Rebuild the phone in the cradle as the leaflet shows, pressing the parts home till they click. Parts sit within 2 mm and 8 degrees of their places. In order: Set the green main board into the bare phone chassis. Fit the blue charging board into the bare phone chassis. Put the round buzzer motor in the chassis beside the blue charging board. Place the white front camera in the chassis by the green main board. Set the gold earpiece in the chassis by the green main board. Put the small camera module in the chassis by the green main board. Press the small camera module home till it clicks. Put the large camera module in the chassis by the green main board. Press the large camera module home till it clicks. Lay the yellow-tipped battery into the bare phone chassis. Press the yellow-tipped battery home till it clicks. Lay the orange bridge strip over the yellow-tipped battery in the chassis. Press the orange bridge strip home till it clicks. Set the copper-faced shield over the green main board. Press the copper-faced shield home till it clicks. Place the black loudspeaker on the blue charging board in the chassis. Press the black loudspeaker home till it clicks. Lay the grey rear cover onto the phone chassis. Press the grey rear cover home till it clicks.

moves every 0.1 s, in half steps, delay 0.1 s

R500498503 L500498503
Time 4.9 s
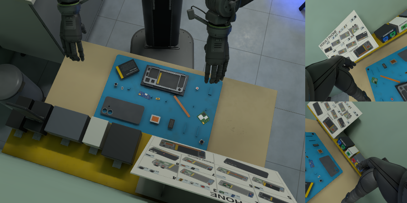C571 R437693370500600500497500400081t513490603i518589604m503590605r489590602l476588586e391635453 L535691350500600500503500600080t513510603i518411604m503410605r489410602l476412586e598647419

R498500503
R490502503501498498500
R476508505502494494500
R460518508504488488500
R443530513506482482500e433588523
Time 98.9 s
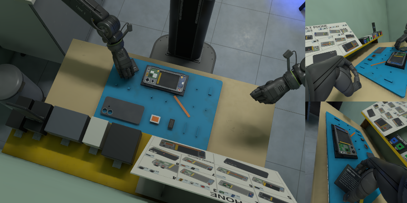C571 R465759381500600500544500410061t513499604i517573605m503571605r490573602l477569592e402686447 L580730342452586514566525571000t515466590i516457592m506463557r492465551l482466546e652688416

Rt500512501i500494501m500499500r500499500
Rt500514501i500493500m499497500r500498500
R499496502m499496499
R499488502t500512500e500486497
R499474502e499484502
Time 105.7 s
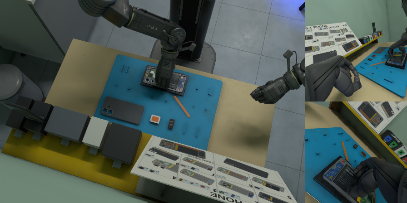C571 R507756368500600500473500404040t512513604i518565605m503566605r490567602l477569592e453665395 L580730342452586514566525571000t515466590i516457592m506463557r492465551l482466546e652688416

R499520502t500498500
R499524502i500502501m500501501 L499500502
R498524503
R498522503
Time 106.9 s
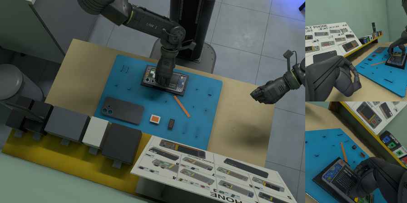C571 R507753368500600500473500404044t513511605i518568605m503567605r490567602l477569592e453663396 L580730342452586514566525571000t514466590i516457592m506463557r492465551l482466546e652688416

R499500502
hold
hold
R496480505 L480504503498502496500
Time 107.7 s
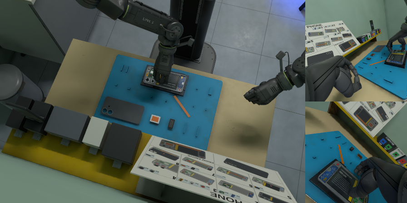C571 R504747368502600499475500403043t513511605i517567605m503567605r490567602l477569592e450659398 L573732342457589513569523569000t514468590i516453591m506463559r492465552l482467547e651687412

R370462536492476477500e309526640 L372538503486510472500i499495500r499500502
R362470540490476476500e300566679 L367540502486510472500i499499500m500500501e429466384
R359474541489476477500e317588713 L364542503487510471500
R359474541488476479500e356596734 L367544502487510471500
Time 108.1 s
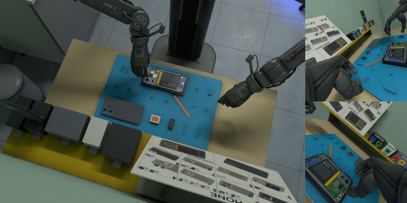C571 R483741373515599496487498401043t513511605i518567605m503567605r490567602l477569592e421660418 L553739341472596509576516563006t514474590i515447591m505463562r491465554l482467550e643681396

R359474541487476478500e403598741 L367544502487510471500r500501501
R359474541487476478500e442592735 L368544501487510471500
R357476539485476477500e477584708 L373546501488510472500
R357474537484478478500 L396554501489508477500
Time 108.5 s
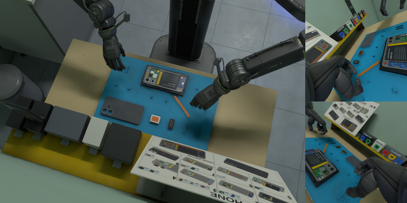C571 R460737379528596493501493400043t513511605i518567605m503567605r490567602l477569592e401676457 L532747341490599504582506558006t514474590i515447591m505463562r491466555l482467550e625677376

R357474537481478479500 L426564500493506482500
R365474535481480481500 L460562498
R379474533481480481500 L484550498
R406476528485482484500 L497532500
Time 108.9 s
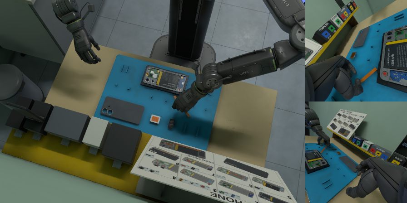C571 R437733385541591488511482402043t513511605i518567605m503567605r490567602l477569592e402687483 L520757340500600501584500554006t514474590i515447591m505463562r491466555l482467550e607680366

R430482521487486488500 L502518501
R462488512
L503502500
hold
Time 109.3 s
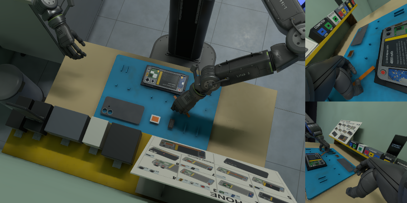C571 R425730387548587485516475405043t513511605i518567605m503567605r490567602l477569592e403689489 L519761340500600501584500554006t514474590i515447591m505463562r491466555l482467550e606683365

R503498502
hold
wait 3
R504498501 L504500501
hold
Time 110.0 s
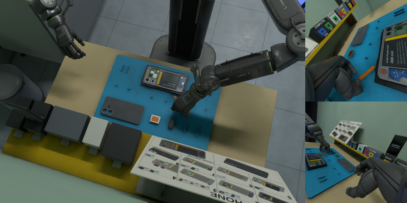C571 R425730388548587486517475405043t513511605i518567605m503567605r490567602l477569592e404689489 L519761340500600501584500554006t514474590i515447591m505463562r491466555l482467550e606683365

hold
R504498501
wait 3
L503506502
L504514501
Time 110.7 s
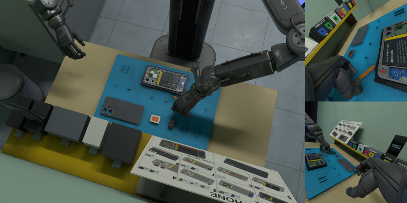C571 R426730387548587486517475405043t513511605i518567605m503567605r490567602l477569592e403689489 L520761340500600501584500554006t514474590i515447591m505463562r491466555l482467550e606683365

L504514501
hold
L503502502
hold
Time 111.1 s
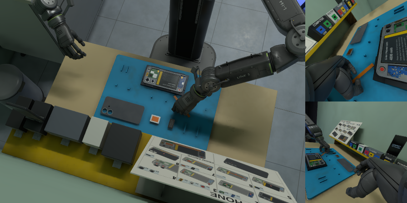C571 R426730387548587486517475405043t513511605i518567605m503567605r490567602l477569592e403689489 L520763340500600501584500555006t514474590i515447591m505463562r491466555l482467550e606685365

hold
hold
Lt500496500i500505500
hold
hold
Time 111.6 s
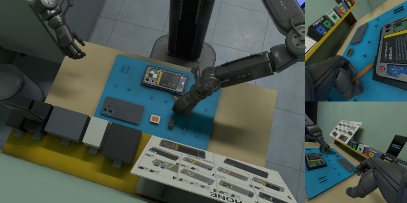C571 R426730387548587486517475405043t513511605i518567605m503567605r490567602l477569592e403689489 L520763340500600501584500554005t514474590i515448592m505463562r491466555l482467550e606685365

Lt501497500i501505500
Lt500498500i500505500
Lt500498500
Lt500500499i500501498
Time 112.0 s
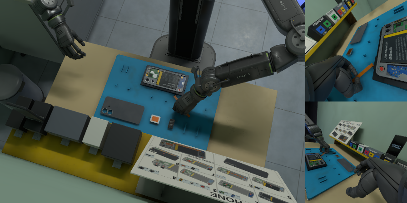C571 R426730387548587486517475405043t513511605i518567605m503567605r490567602l477569592e403689489 L520763340500600501584500554000t515470591i515453592m505463562r491466555l482467550e606685365

L502500501i500501498m500500499r500500499l501500499
L502496501m500500498r500500498
L502488501t500498499i500502500
L502476501m500500498l500499499
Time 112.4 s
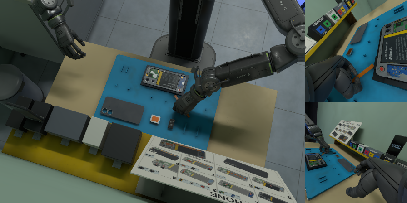C571 R426730387548587486517475405043t513511605i518567605m503567605r490567602l477569592e403689489 L520763340500600501584500554000t514471590i516453591m505463561r491466554l482467549e606685365

L502464501
L498454513500494500500
L491448536500480500500
L482454566500462500500
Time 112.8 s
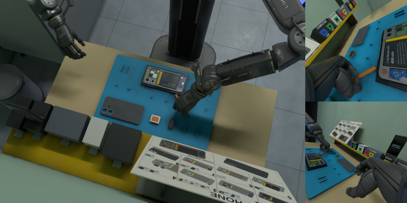C571 R426730387548587486517475405043t513511605i518567605m503567605r490567602l477569592e403689489 L520758340500600501583500555000t514471590i515454592m505463560r491466553l482467548e607682365

L473470594500444500500e462516487
L466486614500432500500
L460494622500428500500e392520471
L462500616499430502500e368504471
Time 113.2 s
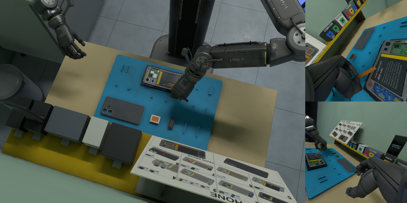C571 R426730387548587486517475405043t513511605i518567605m503567605r490567602l477569592e403689489 L516752353500600501566499575000t514471590i515454592m505463560r491466553l482467548e603683364

L465508606499438502500e339452479
L477516580498454499500e350432492
L489522549498470499500e384440502
R503498502 L498522523e432462505
